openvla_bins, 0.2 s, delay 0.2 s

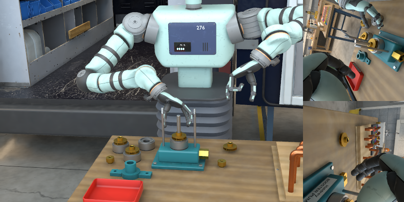R 85 78 1517, 4 93 -35, 100 -5 -1, 66, tips 12 0 105, 17 78 105, 4 79 105. L 267 -10 1344, -8 99 -9, 96 5 -27, 36, tips 12 -6 104, 13 -73 105, 5 -36 62. Base. Camera 673, -4 -95 -32

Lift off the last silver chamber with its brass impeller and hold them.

129 136 123 128 128 128 210 128 128 128 128 128 128 128 128 128 128 128 128 128 128 128 114 128 128 128 128 128 128 128 128 128 128 128 128
